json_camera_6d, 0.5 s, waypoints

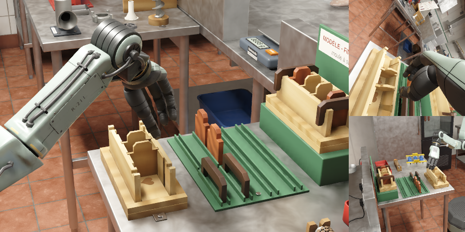R -38 19 1209, 32 85 42, 4 -46 89, 30, tips 20 31 149, 28 80 150, 5 81 149, -16 81 145. Base. Camera 694, 0 -89 -45
{"arm": {"position": [-0.038, 0.019, 1.209], "rotation": [-0.945, 0.270, 0.184, 0.041, -0.461, 0.887], "gripper": 0.030, "thumb": [0.020, 0.031, 0.149], "index": [0.028, 0.080, 0.150], "middle": [0.005, 0.081, 0.149], "ring": [-0.016, 0.081, 0.145]}, "base": [0.000, 0.000, 0.000]}

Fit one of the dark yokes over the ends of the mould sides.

{"arm": {"position": [0.035, 0.057, 1.202], "rotation": [-0.644, 0.049, 0.763, 0.714, -0.320, 0.623], "gripper": 0.030, "thumb": [0.020, 0.031, 0.149], "index": [0.028, 0.080, 0.150], "middle": [0.006, 0.080, 0.150], "ring": [-0.016, 0.081, 0.145]}, "base": [0.000, 0.000, 0.000]}
